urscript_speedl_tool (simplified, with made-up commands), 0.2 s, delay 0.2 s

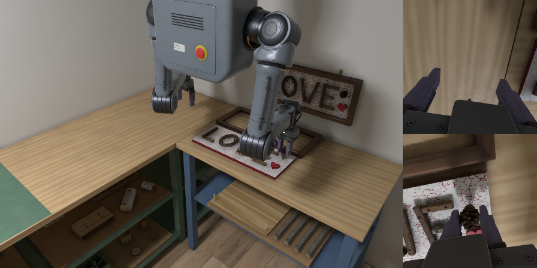R 349 809 1171, 0 100 0, 75 0 -67, 32. L -98 740 1559, 0 100 0, 66 0 -75, 94. Base. Camera 869, -1 52 85, 100 2 0

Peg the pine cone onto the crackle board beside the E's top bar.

right: speedl(in_tool([0.003, -0.002, 0.014, 0.00, 0.00, 0.00]), a=5)
right: rq_move(183)
left: speedl(in_tool([0.000, 0.000, 0.000, 0.00, 0.00, 0.00]), a=5)
left: rq_move(0)
set_base([0.000, 0.000, 0.00])
